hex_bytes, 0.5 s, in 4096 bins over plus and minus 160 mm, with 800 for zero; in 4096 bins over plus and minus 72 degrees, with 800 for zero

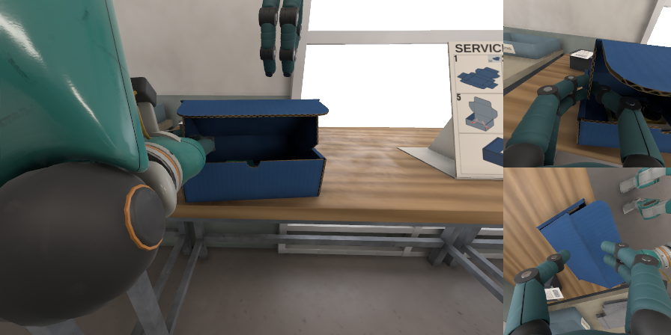R 47 -15 312, -3 100 1, -34 0 -94, 47, tips 0 -34 146, 12 28 146, -12 33 147. L -110 99 304, -11 11 99, 99 -4 12, 0, tips 0 11 146, 12 -3 145, -12 -5 145. Base. Head -1 26. Camera 199, 0 44 90, 100 0 0

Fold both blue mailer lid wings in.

5FC8F38156E586F5C7939800800800800800800800800800800800800800800800FFF800800800800800800800800800800800800800800
